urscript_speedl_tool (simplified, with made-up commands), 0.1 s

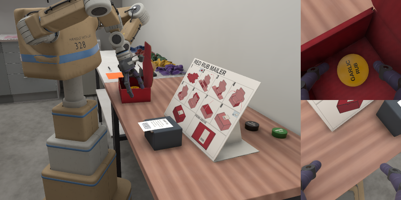R -60 366 1105, 35 93 -13, -35 0 -94, 105, tips 0 -61 146, 0 60 147. L -98 471 1488, 16 87 47, 95 0 -32, 78, tips 0 48 146, 0 -47 147. Base. Camera 502, 0 35 94, 100 0 0

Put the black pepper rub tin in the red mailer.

right: speedl(in_tool([0.000, 0.000, 0.000, 0.00, 0.00, 0.00]), a=5)
right: rq_move(43)
right: set_thumb([0.000, 0.000, 0.000])
right: set_index([0.000, 0.000, 0.000])
left: speedl(in_tool([0.117, 0.000, -0.195, 0.00, 0.00, 0.00]), a=5)
left: rq_move(97)
left: set_thumb([0.000, 0.000, 0.000])
left: set_index([0.000, 0.000, 0.000])
set_base([0.000, 0.000, 0.00])
